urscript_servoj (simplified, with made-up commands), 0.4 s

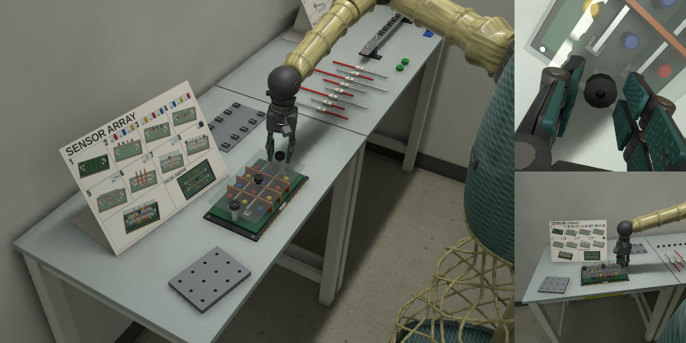R joints 98 52 69 116 88 75 154, 660 -212 82, 1 0 -100, 100 -2 1, 40. Torso joints 706. Camera 548 1049 1058, 11 -76 -64, -99 -15 1
servoj([1.7110, 0.9039, 1.2101, 2.0183, 1.5380, 1.3018, 2.6916])
rq_move(165)
set_torso([0.706])

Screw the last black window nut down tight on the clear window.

servoj([1.7230, 0.9008, 1.1959, 2.0176, 1.5477, 1.2933, 2.1785])
set_torso([0.704])
